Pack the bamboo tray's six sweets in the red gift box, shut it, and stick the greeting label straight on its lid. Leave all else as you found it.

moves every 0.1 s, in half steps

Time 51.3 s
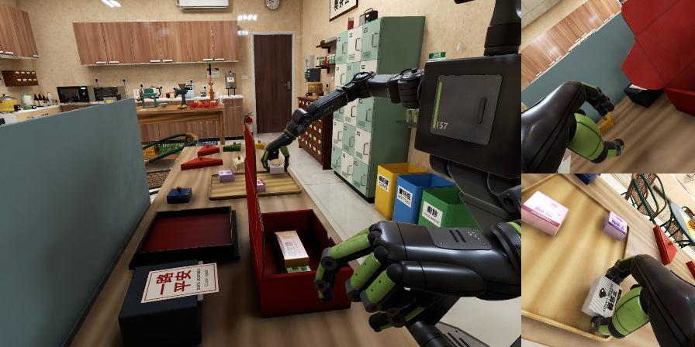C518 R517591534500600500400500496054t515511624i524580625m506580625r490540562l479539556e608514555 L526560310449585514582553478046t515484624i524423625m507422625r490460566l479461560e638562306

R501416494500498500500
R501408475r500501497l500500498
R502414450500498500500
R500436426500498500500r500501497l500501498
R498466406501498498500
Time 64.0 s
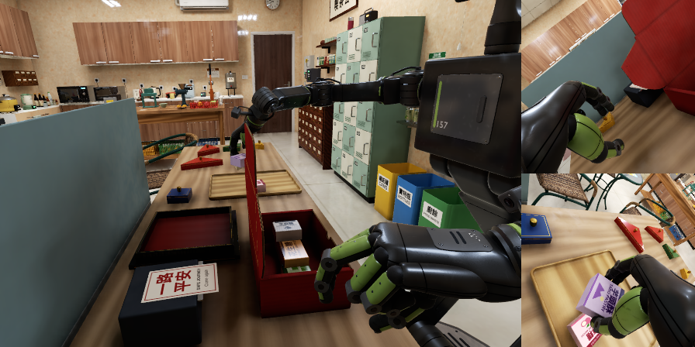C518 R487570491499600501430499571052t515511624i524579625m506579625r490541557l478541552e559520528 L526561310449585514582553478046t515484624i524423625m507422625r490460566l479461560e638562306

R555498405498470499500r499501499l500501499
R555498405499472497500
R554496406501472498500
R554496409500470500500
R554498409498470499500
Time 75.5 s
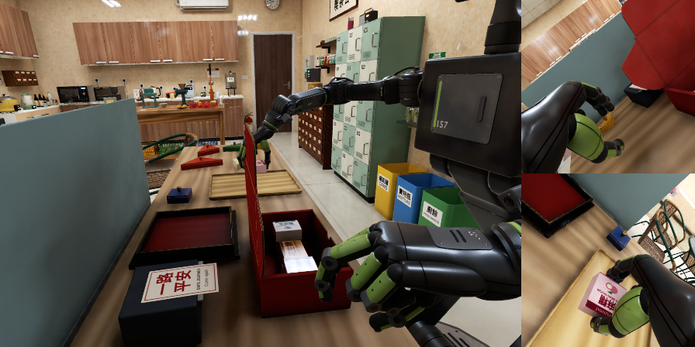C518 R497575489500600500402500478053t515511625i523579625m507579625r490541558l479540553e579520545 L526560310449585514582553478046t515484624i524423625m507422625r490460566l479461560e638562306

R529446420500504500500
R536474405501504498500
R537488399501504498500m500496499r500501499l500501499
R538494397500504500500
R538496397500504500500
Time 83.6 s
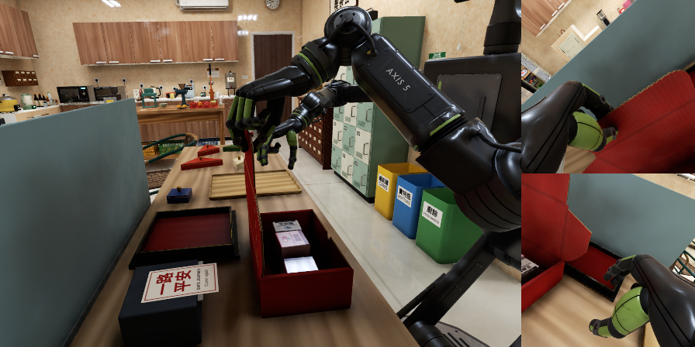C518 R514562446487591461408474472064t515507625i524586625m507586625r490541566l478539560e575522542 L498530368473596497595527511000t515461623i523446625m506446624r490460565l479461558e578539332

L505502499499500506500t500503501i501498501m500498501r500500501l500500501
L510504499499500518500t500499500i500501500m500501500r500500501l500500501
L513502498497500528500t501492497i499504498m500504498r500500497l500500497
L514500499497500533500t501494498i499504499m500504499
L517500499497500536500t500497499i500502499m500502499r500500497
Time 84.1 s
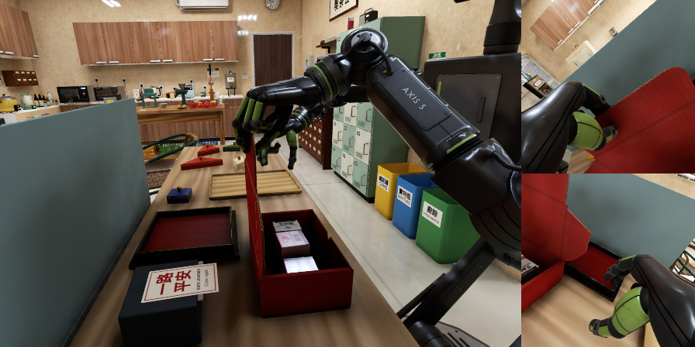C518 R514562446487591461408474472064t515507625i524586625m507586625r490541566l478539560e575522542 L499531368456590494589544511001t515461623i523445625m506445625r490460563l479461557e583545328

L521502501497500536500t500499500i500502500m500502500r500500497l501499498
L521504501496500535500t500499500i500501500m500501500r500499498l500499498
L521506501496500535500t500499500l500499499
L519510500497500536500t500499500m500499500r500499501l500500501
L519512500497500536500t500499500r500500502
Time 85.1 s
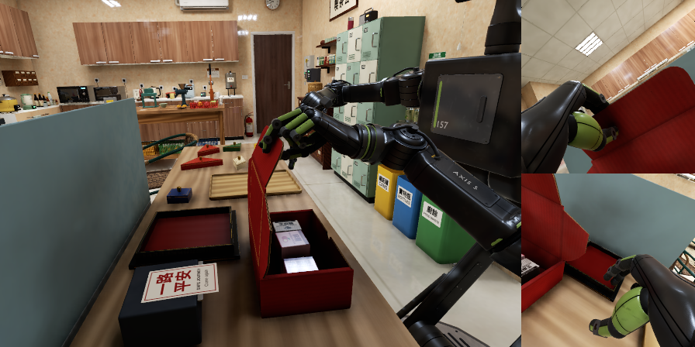C518 R514562446487591461408474472064t515507625i524586625m507586625r490541566l478539560e575522542 L507533369410543489543590506006t515463624i524439627m506445625r490459564l479460558e608570325

L513550498496500535500
L508556498496500530500m500501500
L499560497497498521500t500499500i499504498m500500499r500500502l500500501e544540536
L494548499499500513500i499505498e525522524
L492532498i499507498m499507497r500500503
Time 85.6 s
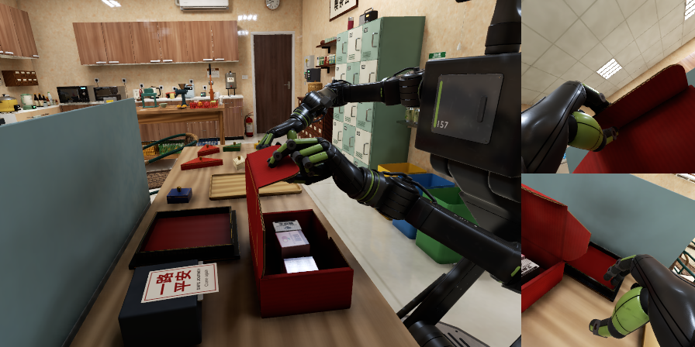C518 R514561446486591461408474472064t515507625i524586625m507586625r490541566l478539560e575522542 L509543369403519488519598502010t515463624i524438627m507438627r490460565l478461559e621582333

Li499508498m499508497
L497508498i499508497
Lm500507497r499500500
Li499506498r500500499
hold
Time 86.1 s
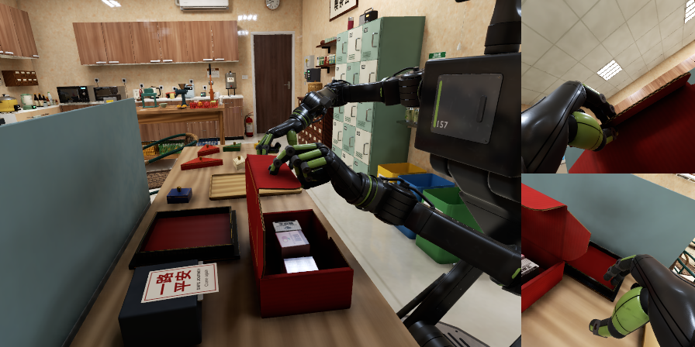C518 R514561446487591461408474472064t515507625i524586625m507586625r490541566l478539560e575522542 L509544369402518489518598502004t515463624i524444625m507444625r490460567l478461559e621582334

Ri500499500m500499500 Lt500502500i499502499m499502499
R498498496t500510500i500495500m500495500 L499496497501498491500t500514500i501490499m499488499
R492496490501500503500 L502482497503498479500t500520500i500484499m499478499
R483492485503500507500t500503500i500495500m500495500 L504470493505500468500i499480499m500478499
R478490482505500508500t500502500i500495500m500495500 L506466494504500465500t500509500i499482500m500489501
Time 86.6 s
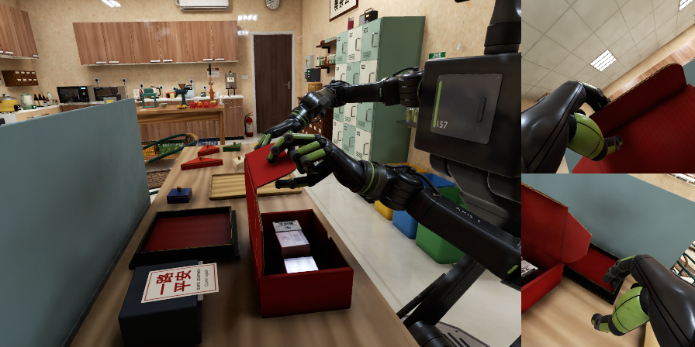C518 R512561445485591461408473472051t515515625i524581625m507581625r490541566l478539560e573522540 L509541369406532489531595505039t515480624i524428624m506424624r490460566l478461559e618579331

R472488476507500509500t500508499i500495500m500495499r500500499l501501499 L505466491504500463500i499489500m501498501
R470488473508500510500t500502500i500498500m500498500r500499501l501500500 L505466487504500463500i500499501m501502501
R467488473507502511500t501512498i499493499m499494499r500500499l500500499 L507470469504502463500i501504501
R467488473507502511500t500497500i500501500m500501500r500500501l500500501 L508474447503502464500
R468486472507500511500i500502500e467496466 L511478427502502469500
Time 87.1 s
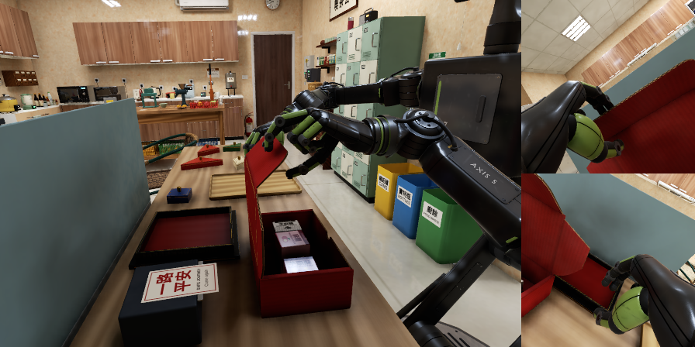C518 R502559439477592467411467470036t516523624i523574625m506574625r491540565l479539559e564524533 L511535362422561490561579507047t515484624i524422625m507423625r490460566l478461559e608565319

R468486472507500511500 L510484413503502472500
R467486473507500511500 L504494404503506472500
R467490473507500511500 L492504400502514473500
R467488473507500511500 L482512398501522475500
R466488475507500511500 L475516397501526475500
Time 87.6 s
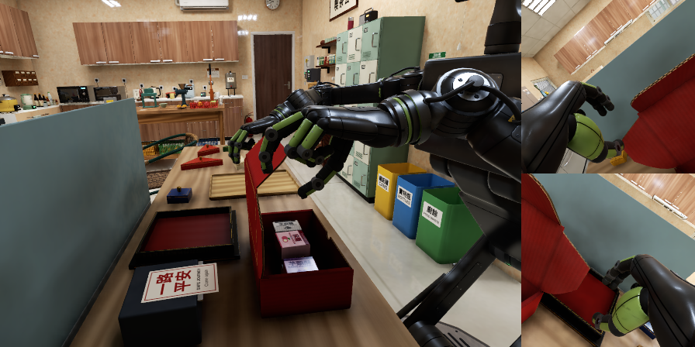C518 R492556431468591473414460468046t515516624i523577625m507578625r491540566l479539560e557523524 L511535337440580497580561501046t515484624i524422625m507423625r490460566l478461559e617548303

R466488475507502511500 L467522403500526477500
R466488475507502511500 L456530418501526479500
R469490477508500510500 L447540457501520487500
R472490481507500509500 L441546502500510493500
R478490487503500507500 L444546527499504497500
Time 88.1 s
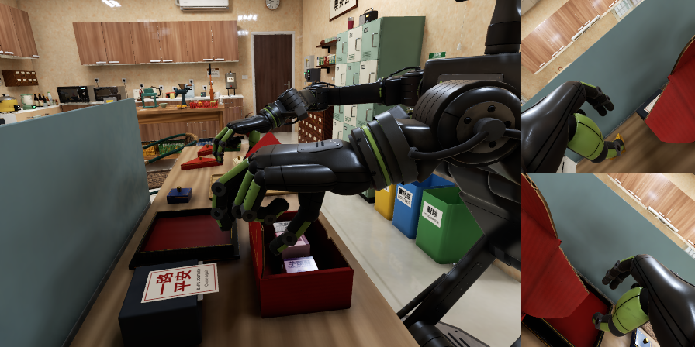C518 R483554425460589480418455465046t515516624i523577625m507578625r491540566l479539560e551523515 L498545320454588508587547485046t515484624i524422625m507423625r490460566l478461559e611541302

R485492491503500507500 L458536531
R494494494 L476520521
hold
R502496501 L501498503
hold
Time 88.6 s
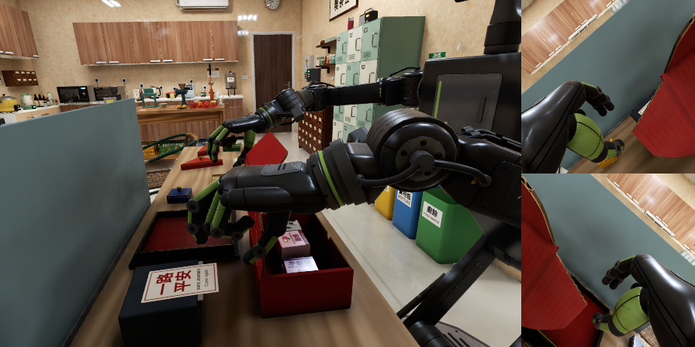C518 R480553423457588481419453464046t515516624i523577625m507578625r491540566l479539560e550523513 L492550324454588508587547485046t515484624i524422625m507423625r490460566l478461559e606544306

hold
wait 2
R502498504 L502498504
hold
hold
R503498499 L502498504
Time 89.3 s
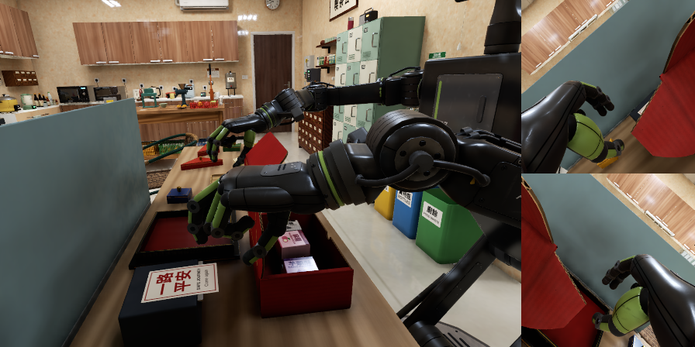C518 R480553424457588481419453464046t515516624i523577625m507578625r491540566l479539560e550523513 L492551325454588508587547485046t515484624i524422625m507423625r490460566l478461559e606544306

R504498489 L501498514
R506498478 L502498524
R513498475 L508498530
R520496479 L514498527
R528496484 L522498522
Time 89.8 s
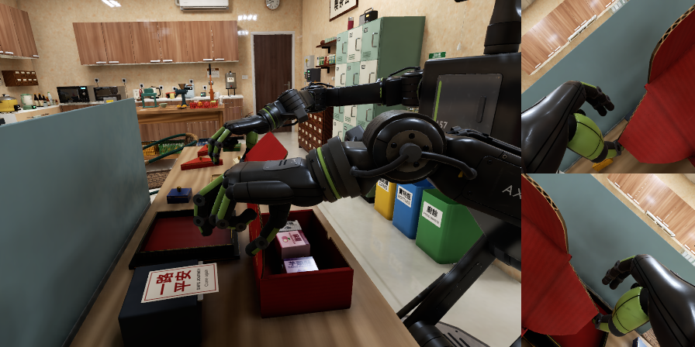C518 R483553419457588481419453464046t515516624i523577625m507578625r491540566l479539560e548523510 L493551330454588508587547485046t515484624i524422625m507423625r490460566l478461559e606545307

R532498489 L528498519
R538498488 L535498523
R544498484 L539496528
R547498477 L539496537t505499500
R547496468t508503500 L534496544504500498500t508498500
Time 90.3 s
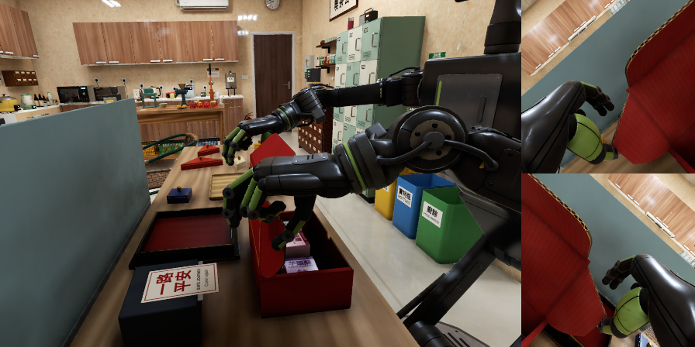C518 R492552415457588481419453464048t509514624i523577625m507578625r491540566l479539560e548524509 L502551336454588508587547484049t509486624i524422625m507423625r490460566l478461559e612546304

R538498464493498491500t509503500 L524496545509502493500t509496500
R523500465489498484500t509503500 L514500539513502487500t508497500
R509502473484496476500 L503500530520504479500t506497500
R501504482482496471500t505503501 L498502520524504475500t505498501
R502504485479494469500t503503501 L497504521527506474500t503498501e473488510
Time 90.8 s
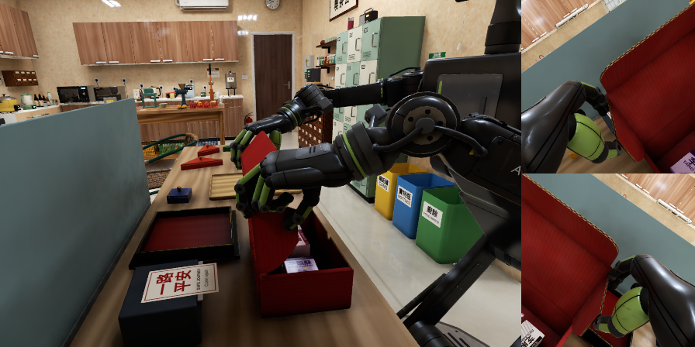C518 R497553408472591471413463467047t517515624i522577625m507578625r491540566l479539560e547524506 L505551343466592521592537489046t517484624i522423625m507423625r490460566l478461559e609546306

R504504481479492469500i502501500 L496504523527508474500i502500501
R506506478479490469500t502503500 L496508526527510474500t502498500
R501506482481494470500i502501501 L496508523526508476500
R500504488481496473500t501503499i501500500 L499506518523506477500t501499499
R502504489484496476500 L500504519520506479500i501501500
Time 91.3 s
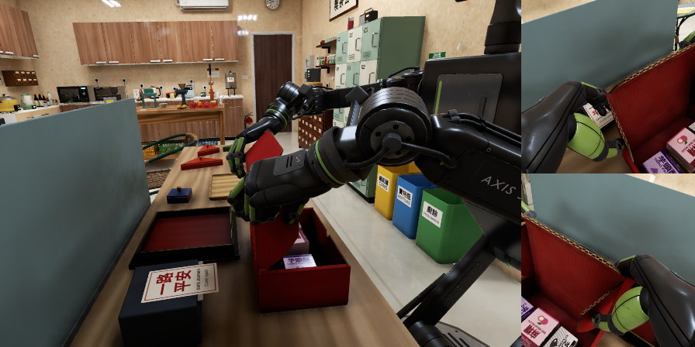C518 R499555403499589454407482467046t517517625i524578626m507578625r491540566l479539560e547526506 L505553348489589545598518490046t517483625i524422626m507423625r490460566l478461559e602544309

R503500495489498487500t501502500i499500500 L502500513512502488500t501499500
R504498498496500495500i499500500 L503498507505500496500t501499500
Rt501501500 Li500502500
R503498502500500500500 L503496502
R502498501 Li499502500
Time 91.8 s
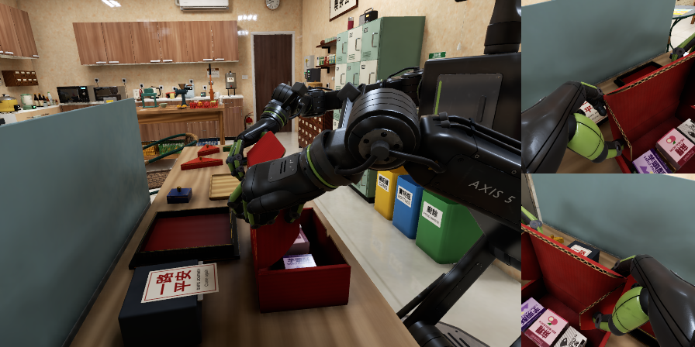C518 R499555402506587450407487466045t515517624i524577625m507578625r491540566l479539560e547526506 L505554350494587550599513489046t516484624i525422626m507423625r490460566l478461559e601544310

Lt501498500
R503498502t502501500 L504498505i499502499
R518506506499498502500 L512506514501506503500
R533516511500496504500 L526516523500512504500
R543528514499492506500t502500500 L538526523499514506500
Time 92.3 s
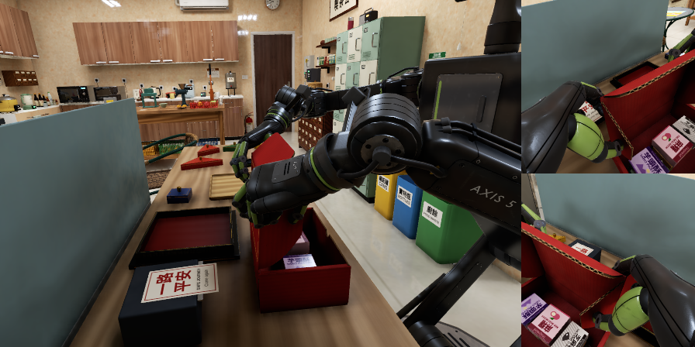C518 R502557403505587450408485465045t515517624i524577625m507578625r491540566l479539560e548528508 L507555352495587550598514485046t515484624i523423625m507423625r490460566l478461559e602546310

R543534514499488506500 L542534516500514507500
R541540513499486506500e517518526 L542542508500514507500
R538544514499486509500e519520527 L538544502500514507500
R536544517498484511500t501500500i500498500e521518531 L538544495501516510500t501499500
R534542520497482510500t500501500 L538544490501518510500i500503500
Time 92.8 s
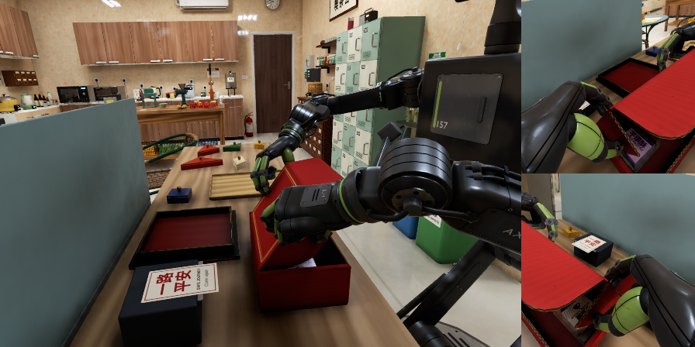C518 R513567407505586449414477454048t516516624i524580625m507579625r491540566l479539560e553533516 L517565354495586551593522472047t515484624i524422625m507422625r490460566l478461559e613553307

R530542516499486506500t500501500m499498500 L532540493500514507500
R521538508t500504500l500500499 L523536497
R511524504t499500500 L513522498t500501500i500500501m499502500
L503504499t499501500i500499500
R495488501m500495500 L493484500m499502501
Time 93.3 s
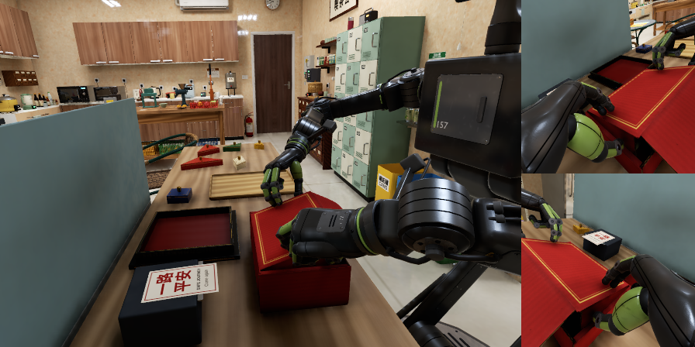C518 R517574408505586449418474449046t515518624i524577625m506580625r491540566l479539559e556536519 L522572353495586551591525466045t516483624i524424626m506422625r490460566l478461559e618556307

R486474501t500499500 L487470499i500499500
R477464503t500499500m500496500 L480462498
R474462508 L477464491m500500499
R474462524 L479464473
R477464542m500501500 L484464456
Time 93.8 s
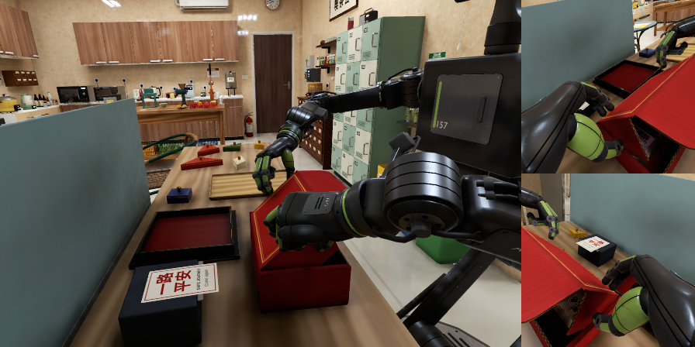C518 R511566410506586449418475448045t515517624i524577625m506575625r491540566l479539559e555530519 L517564350495586551591525466045t515483624i524423626m506423625r490460566l478461559e612552307

R481470547m500502500 L493470454
R488476539 L498478461
R496486523 L499488478
L500494493
hold
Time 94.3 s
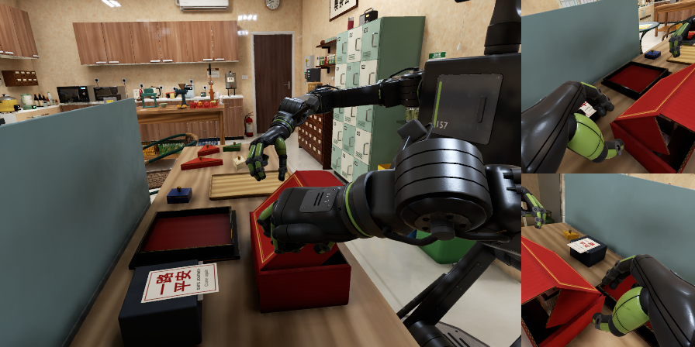C518 R508561418506586449418475449046t515516624i524577625m507577625r491540566l479539559e557526525 L515560341495586551591525466045t515484624i524423626m506423625r490460566l478461559e610549307

hold
hold
R502498501
R489498498498500499500t500505500i500495500m500495500 L508490502497498501500t500512500i500488500m500488500
R468500495499502495500 L518474501492494502500m500487500
R442504491497502489500t500505500i500495500m500495500 L531456502486486503500e534474471
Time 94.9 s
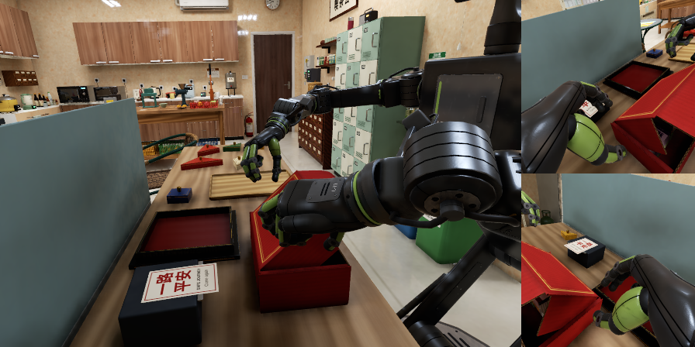C518 R503562417508586449417477449037t515520624i524572625m506573625r491540566l479539559e556526523 L518557342493588547592525468066t515494624i524412626m506412625r490460566l478461559e612548305

R419508487498502485500t500504500i500495500m500495500 L543440502483480506500
R414516472498504480500t500504500i500495500m500495500 L550434509479476508500
R425528450497504477500t500504500i500495500m500495500 L549436523477474507500
R446540430498504480500t500504500i500495500m500495500 L541448545477476507500
R470548417499504483500t500504500i500495500m500495500 L530462571478476506500
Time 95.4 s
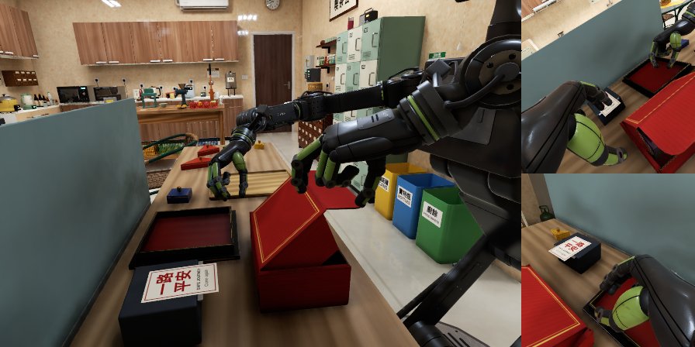C518 R485570405523581447413493451024t515526624i524565625m506565626r491540566l479539559e546530502 L528542347478594525595526485070t515495624i524411626m506410625r490460566l478461559e621539298

R490550415498504485500t500504500i500495500m500494500 L519480593480476507500
R500550421498504487500t500505500i500495500m500494500 L510492604480478507500
R507546434500504493500t500505500i500495500m500494500 L504498610481480505500
R510540448t500505500i500495500m500494500 L502500610484482504500
R513534459500502500500t500505500i500494500m500494500 L501504608485484505500
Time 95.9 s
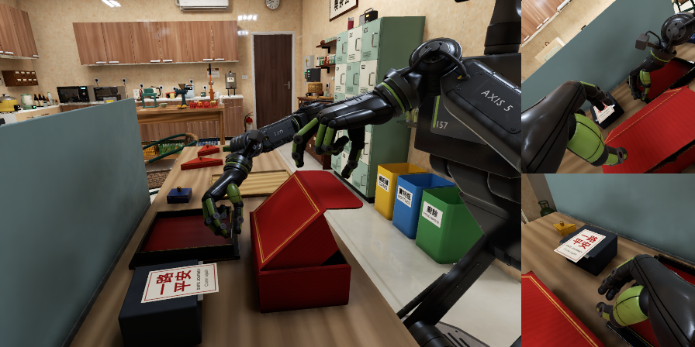C518 R486582386528579445412500453008t515533625i524557626m506556626r491540566l479539559e543536482 L529541374471595504596530499070t515495624i524411626m506410625r490460566l478461559e599540309

R515530467t500505500i500494500m500494500 L498512601491490504500
R512520477t500505500i500494500 L498514585495494501500
Rt500505500 L498514562497498501500
Rt499505500 L501510538
Rt500503499i499498499m500498499 L501504517
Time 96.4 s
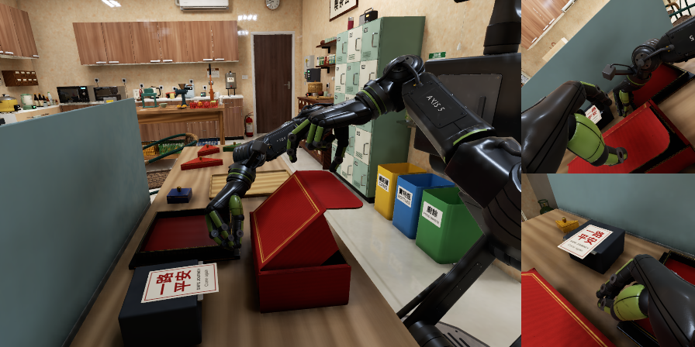C518 R487586382528579445411500454000t515540625i524551626m506551626r491540566l479539559e544538477 L528545391469595499595531501070t515495624i524411626m506410625r490460566l478461559e584541326

Rt501512496i498494498m499494497r500500498l500500499
Rt501514494i498493497m499493496r500500497l501500497 L501498498
Rt501509497i499496498m499496498
Rt500502499i500499499m500499499r499500497l501501497
Rr499500497
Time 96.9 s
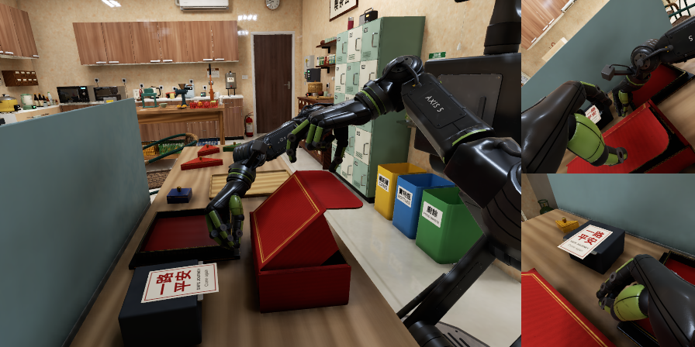C518 R487586382528579445411500454000t515542624i524550625m506550625r490540562l479540556e544538477 L528545391469595499595531501070t515495624i524411626m506410625r490460566l478461559e583542326

R504496500r500500497l500500498
Rr500501498l500500499
hold
hold
R511498502 L500514500
R520498502e497492512 L498528499
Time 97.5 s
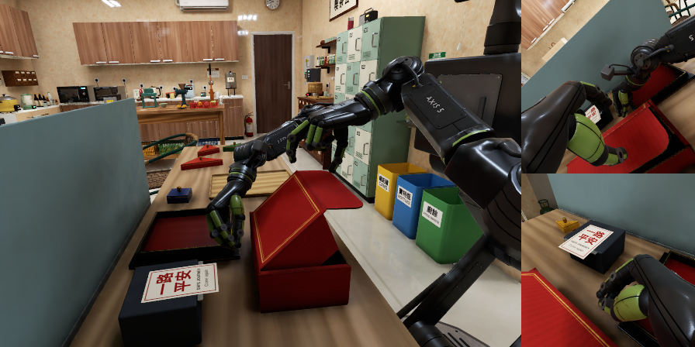C518 R488586382528579445411500454000t515541624i524550625m506550625r490541560l479540554e544538478 L528546391469595499595531501070t515495624i524411626m506410625r490460566l478461559e584542326

R524498503 L497538498501500505500
R521496503 L496540500500500512500e524522484
R515496502r500500501 L494544499500500516500e528528484
R506498501 L491546499500500516500e530532485
L480540498500500500500
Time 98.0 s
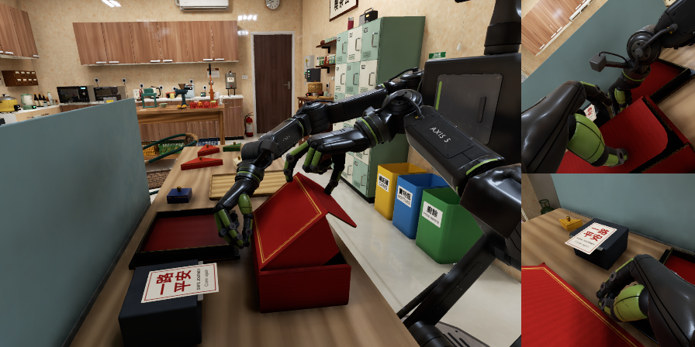C518 R492586383528579445411499454000t515541624i524550625m506550625r490541561l479540554e543536482 L526557391460592499592540501072t515497624i524411626m506410625r490460566l478461559e590549323

L472532497500500481500
L469528498500500472500
L473530498501500475500t499496501
L490530501500500493500t499494501
L506532501500500512500
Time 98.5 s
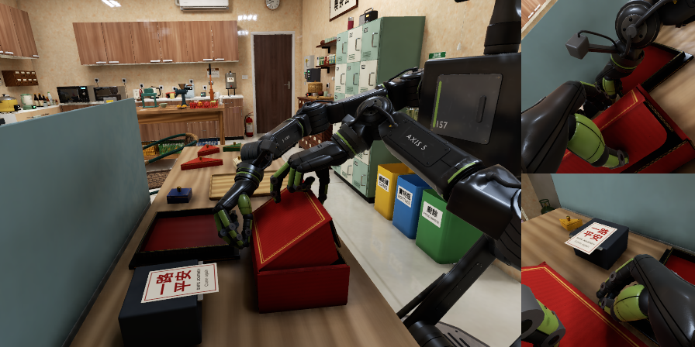C518 R492586382528579445411500454000t515542624i524550625m506550625r490541561l479540554e543536481 L520566390476597500597524501074t515500624i524411626m506410625r490460566l478461559e588549325

L516534500500500523500t500492501
L519530500500500528500t500492500
L512518500500500519500t500492500
L506504501t500493500
L515496502t499494500
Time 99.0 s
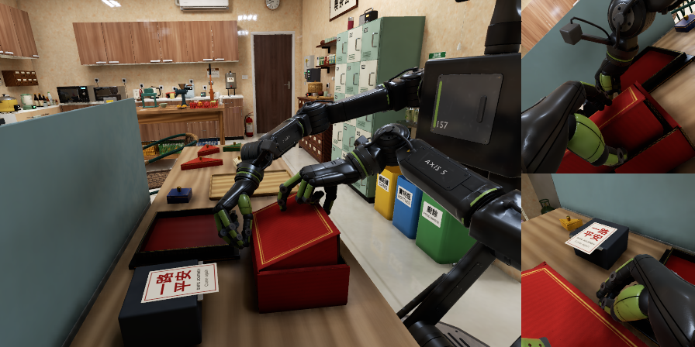C518 R492586382528579445411500454000t515542624i524550625m506550625r490541561l479540554e543536481 L523572390462592500592538501070t515495624i524411626m506410625r490460566l478461559e595556323

L527494498500500496500
L526498488500500484500
L520504479499500471500t500501500e494476487
L518512481499500467500t501504500e492476490
L519518483500500469500t501505500
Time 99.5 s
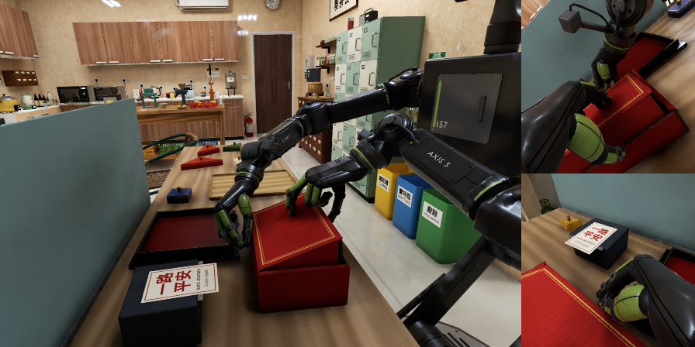C518 R492586382528579445411500454000t515541624i524550625m506550625r490541561l479540554e543536482 L529573387478598500598522501069t515493624i524409625m506408625r490460566l478461559e594553320

L513514489i499503500m500504501
L507504497501500494500
L504500500m500505501
hold
Li500499500m500506500
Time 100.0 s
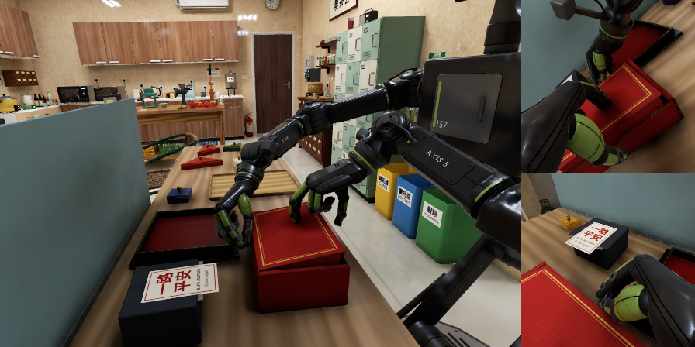C518 R492586382528579445411500454000t515541624i524550625m506550625r490541561l479540554e543536482 L530574386486599500599514501071t515496624i523411625m507408626r490460566l478461559e595552320

L504510500499500497500
L504518500500500493500m500507499
L504522500499500490500
L504518500500500493500
L504510500
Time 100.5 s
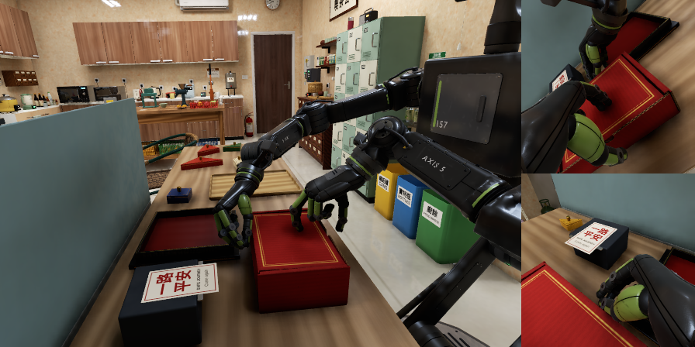C518 R492586382528579445411500454000t515541624i524550625m506550625r490541561l479540554e543536482 L531578385490600500600510501069t515496624i523410625m507412624r490460566l478461559e595553320

R502494501 L504500500
R500480500 L503484502m499502501
R498460499 L501462498
R499442502 L489442487500498504500m500498501
R500432507 L475438471499496509500m500497500
